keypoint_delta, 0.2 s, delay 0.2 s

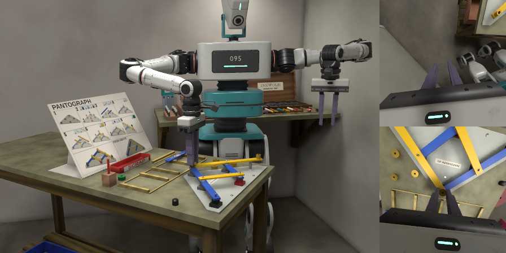R 4 374 1125, 0 100 0, -45 0 -89, 23. L 522 268 1242, 0 100 0, -94 0 33, 31. Base. Camera 435, 0 22 98, 100 2 0

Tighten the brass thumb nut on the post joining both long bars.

R500500500501500466500500533 B500500500
